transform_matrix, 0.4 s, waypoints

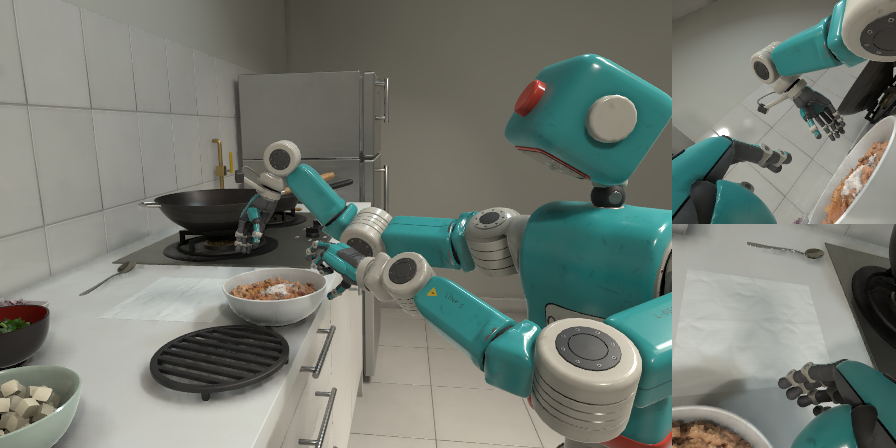R 299 -486 111, 34 35 -87, 5 -93 -35, 51, tips 10 1 82, 14 62 83, 3 62 82, -9 65 81, -18 62 71. L 281 -283 99, 16 -77 -61, -8 61 -79, 52, tips 10 -1 82, 15 -62 84, 4 -64 83, -7 -26 43, -14 -26 39. Camera 655 258 307, -58 -79 -20, -80 60 -2
right matrix: 0.938 0.049 0.342 0.299 -0.078 -0.934 0.347 -0.486 0.337 -0.353 -0.873 0.111; gripper: 0.051; thumb: 0.010 0.001 0.082; index: 0.014 0.062 0.083; middle: 0.003 0.062 0.082; ring: -0.009 0.065 0.081; little: -0.018 0.062 0.071
left matrix: -0.984 -0.076 0.163 0.281 -0.175 0.609 -0.773 -0.283 -0.040 -0.789 -0.613 0.099; gripper: 0.052; thumb: 0.010 -0.001 0.082; index: 0.015 -0.062 0.084; middle: 0.004 -0.064 0.083; ring: -0.007 -0.026 0.043; little: -0.014 -0.026 0.039

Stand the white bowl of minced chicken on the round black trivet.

right matrix: 0.939 0.053 0.340 0.304 -0.074 -0.933 0.352 -0.484 0.336 -0.356 -0.872 0.089; gripper: 0.036; thumb: 0.010 0.009 0.082; index: 0.014 0.056 0.083; middle: 0.003 0.054 0.082; ring: -0.009 0.058 0.081; little: -0.018 0.054 0.072
left matrix: -0.983 -0.066 0.171 0.282 -0.176 0.608 -0.774 -0.298 -0.053 -0.791 -0.609 0.080; gripper: 0.045; thumb: 0.010 -0.007 0.082; index: 0.016 -0.069 0.082; middle: 0.004 -0.056 0.083; ring: -0.007 -0.026 0.045
